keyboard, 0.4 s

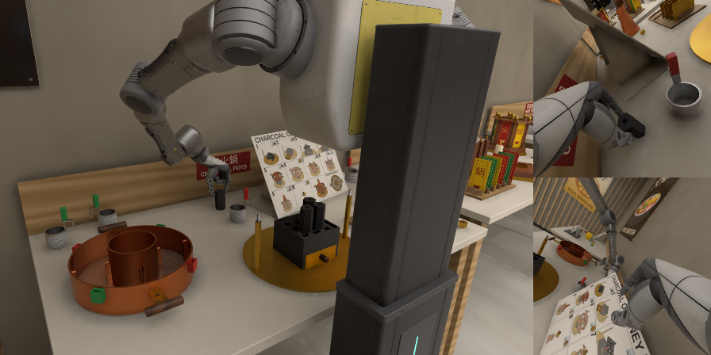R 198 257 1376, -40 91 -14, -85 -42 -30, 22, tips 14 24 134, 16 77 136, 7 46 80, -11 44 71. L -155 511 1255, 0 100 0, -78 0 -63, 18, tips 15 -26 134, 16 -74 136, 7 -47 80, -11 -43 71. Base. Camera 577, 1 34 94, 100 -3 0

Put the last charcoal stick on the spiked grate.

R> x1 L> x17 thumb 0 -13 -3 index 2 14 -4 middle 0 0 -2 ring 0 0 -1
